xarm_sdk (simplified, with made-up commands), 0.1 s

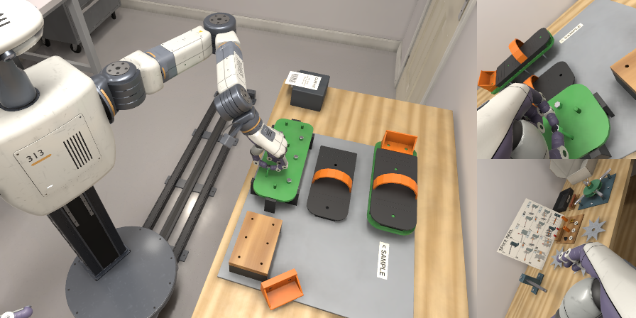R 484 -256 328, 64 74 -20, 69 -67 -29, 96, tips 15 -12 123, 21 106 124, 4 106 125, -13 107 122, -28 104 102. L 433 382 105, 0 0 -100, -92 -40 0, 2, tips 17 -34 106, 18 -57 108, 7 -44 64, -10 -43 57, -22 -41 52. Base. Camera 788 -139 880, -43 48 -76, 75 66 -1
right.set_servo_cartesian([484.3, -255.5, 327.7, -124.4, -69.2, -7.9])
right.set_gripper_position(850)
right.move_thumb(14.9, -12.0, 123.1)
right.move_index(21.1, 105.6, 124.2)
right.move_middle(3.9, 106.3, 125.3)
right.move_ring(-12.6, 106.7, 121.6)
right.move_little(-28.2, 104.4, 102.2)
left.set_servo_cartesian([433.1, 381.6, 105.1, 179.9, 0.0, -66.4])
left.set_gripper_position(16)
left.move_thumb(17.4, -34.0, 106.1)
left.move_index(18.4, -57.2, 107.9)
left.move_middle(6.6, -44.5, 64.3)
left.move_ring(-9.7, -42.6, 57.1)
left.move_little(-21.8, -41.2, 51.8)
base.move(0.0, 0.0, 0.0)

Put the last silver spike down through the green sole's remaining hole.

left.set_servo_cartesian([430.9, 381.0, 87.1, 179.9, -0.1, -66.4])
left.set_gripper_position(0)
left.move_thumb(17.4, -37.3, 105.0)
left.move_index(18.7, -53.7, 106.1)
left.move_middle(6.6, -44.6, 64.4)
left.move_ring(-9.8, -42.8, 57.1)
left.move_little(-21.5, -41.2, 51.7)
base.move(0.0, 0.1, 0.0)
